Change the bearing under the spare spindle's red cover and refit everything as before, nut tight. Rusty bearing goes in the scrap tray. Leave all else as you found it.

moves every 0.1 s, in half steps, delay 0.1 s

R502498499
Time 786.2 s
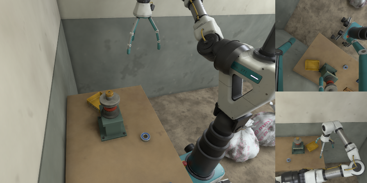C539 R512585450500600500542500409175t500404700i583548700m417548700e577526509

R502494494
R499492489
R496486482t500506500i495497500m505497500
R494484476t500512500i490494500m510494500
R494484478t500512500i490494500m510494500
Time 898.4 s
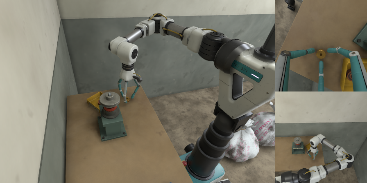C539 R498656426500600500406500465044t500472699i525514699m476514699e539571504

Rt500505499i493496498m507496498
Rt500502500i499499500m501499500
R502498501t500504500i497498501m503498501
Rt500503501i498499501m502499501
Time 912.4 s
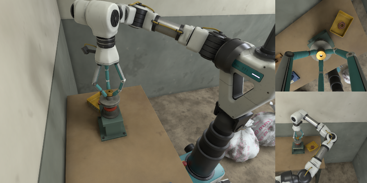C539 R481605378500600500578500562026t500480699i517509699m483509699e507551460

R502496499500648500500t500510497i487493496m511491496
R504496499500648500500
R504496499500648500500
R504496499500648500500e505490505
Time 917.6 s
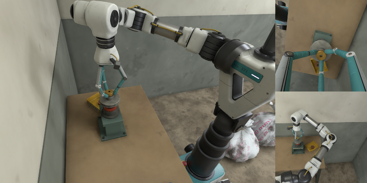C539 R481605378500600500400500506025t500481698i517509698m484510699e506555460

R504496499500648500500e503494505
R504496499500648500500m519487492
R504496499502648501500
R504496499502648501500
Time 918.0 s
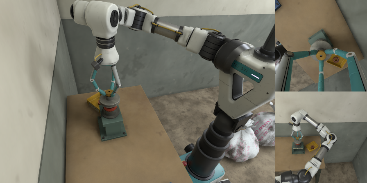C539 R481605378500600500438500578025t500481698i517509698m484510699e506554460

R504496499500648500500e503490505
R504496499499648502500
R504496499499650502500
R504496499500650500500t500513496i480492493m518487493
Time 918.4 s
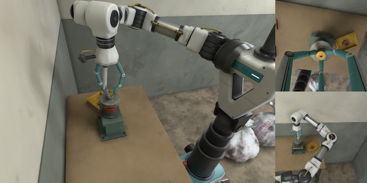C539 R481605378500600500516500599025t500481698i517509698m484510699e507552460

R504496499500648500500
R504496499500648500500e505492503
R504496499500648500500
R504496499500648500500
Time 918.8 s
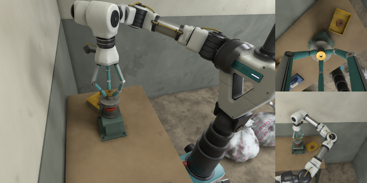C539 R481605378500600500584500554025t500481698i516509698m483509699e507551461

R502496499500648500500
R502496499500648500500e504488501
R503496497500648500500
R503496497500648500500
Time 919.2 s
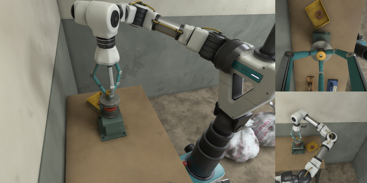C539 R481605378500600500597500474025t500481698i516510698m483509699e508550461

R502496499500648500500
R502496499500650500500
R502496499500650500500t500507498i490496497m510493497e504488501
R502496499500650500500t500499500i500499500m500499500
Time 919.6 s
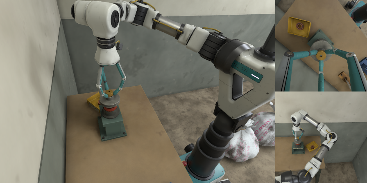C539 R481605378500600500545500411025t500481698i516510698m483510699e508548461

R502496499500624500500i501500500m499500500
R502496499500578500500t500499500i501501500m499501500
R502498499500536500500t500498500i501502500m498501500
Rt500497500i501502500m498501500
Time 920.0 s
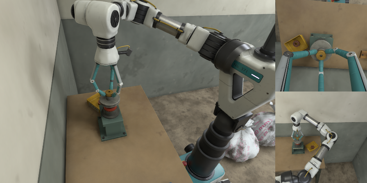C539 R481605378500600500483500401030t500479698i519510699m481511699e509546461

Ri501502500
Ri502501500m498501500
R504496499500492500500t500499501i503501500m498501500
R504496499500454500500t500498501m498501500
R504496499500408500500
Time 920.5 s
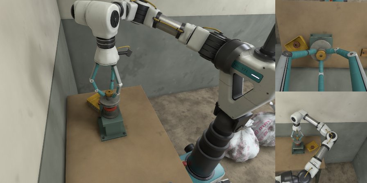C539 R481605378500600500481500402036t500476699i521512699m479512699e509546461

R502496501500372500500e498512501
R502496501500358500500
R502496501500354500500
R504498499500352500500e498508499
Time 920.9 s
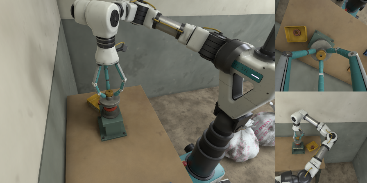C539 R481605378500600500539500408039t500474699i522513699m478513699e508547461

R502498499500352500500
R504498499499352502500
R504498499499352502500
R504498499499352502500
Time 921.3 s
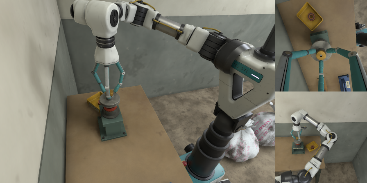C539 R481605378500600500594500467039t500474699i522513699m478513699e508548461

R502496499500352500500
R502498499500352500500e500506500
R502498499500352500500
R502498499500352500500
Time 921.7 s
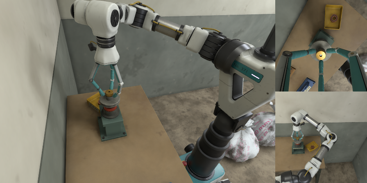C539 R481605378500600500588500548039t500474699i522513699m478513699e507551461

R504496499499352502500
R502498499500352500500
R502498499500352500500
R502498499500352500500e499512504
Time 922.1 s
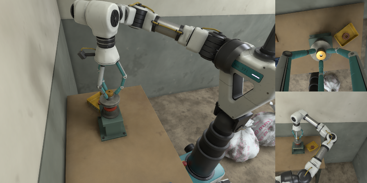C539 R481605378500600500523500597039t500474699i522513699m478513699e507552460

R502496499500350500500
R504496499500350500500
R504496499500352500500e499508502
R504498499500352500500
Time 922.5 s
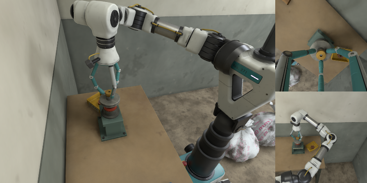C539 R481605378500600500443500582039t500474699i522513699m478513699e506553460

R502498499500352500500
R502498499500352500500
R502498499500352500500e499508502
R502498499500352500500t500503500i498499500m502499500
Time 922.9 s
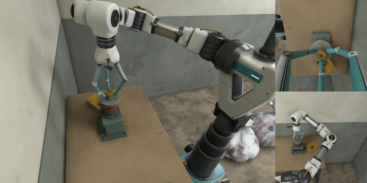C539 R481605378500600500401500513039t500474699i522513699m478513699e506555460

R504496499500352500500t500505500i496498500m504498500
R502498499500360500500t500505500
R502498499500398500500t500505500i496498500m504498500
Rt500504500i497498500m504497500
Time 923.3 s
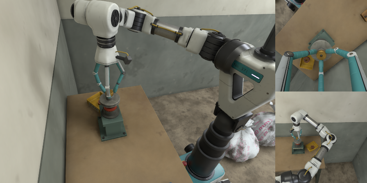C539 R481605378500600500423500436031t500479699i519511699m481511699e506556459

Rt500501500i500499500m501499500
R502498499500494500500t500509497i490494497m511494496
Rt500517494i480488492m522489491
Rt500522491i473484488m528485487
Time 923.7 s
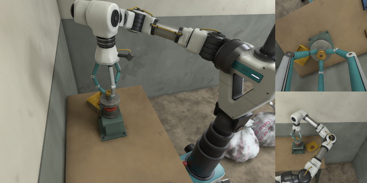C539 R481605378500600500441500419027t500480700i517510699m482510700e506557459

Rt500521492m527485489
R502496499500524500500
R502496499500568500500m526485489e503494505
R502496499500608500500
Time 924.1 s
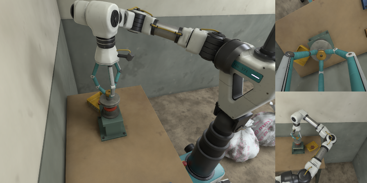C539 R481605378500600500437500422025t500482698i517509699m484510699e506557459

R502496499500632500500
R502496499500640500500
R502496499502642501500e503494505
R502496499502644501500
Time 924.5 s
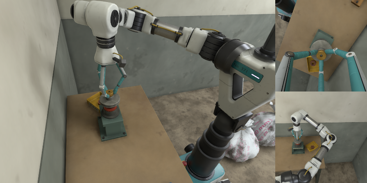C539 R481605378500600500402500483025t500482698i517509699m484510699e506556460

R502496499502644501500
R502496499500644500500
R502496499499642502500e504492507
R502496501499642502500
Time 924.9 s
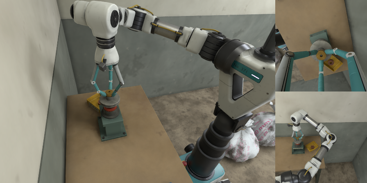C539 R481605378500600500420500559025t500482698i517509699m484510699e506554460

R504496501500642500500
R504496501500644500500i473486489
R502496501500644500500e503492505
R504496501500644500500
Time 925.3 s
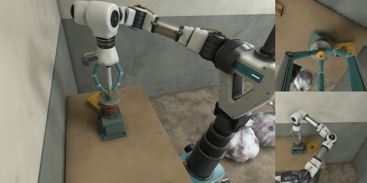C539 R481605378500600500487500599025t500482698i517509699m484510699e507553460

R504496501500644500500
R504496501500642500500
R504496499500642500500
R504496499502642501500e503490503
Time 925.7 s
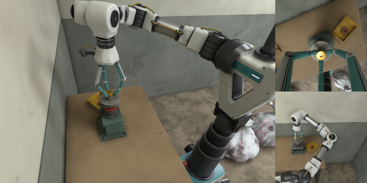C539 R481605378500600500562500578025t500482698i516510699m483509699e507552461

R504496499500644500500
R504496499500632500500
R504496499500614500500
R504496499500596500500
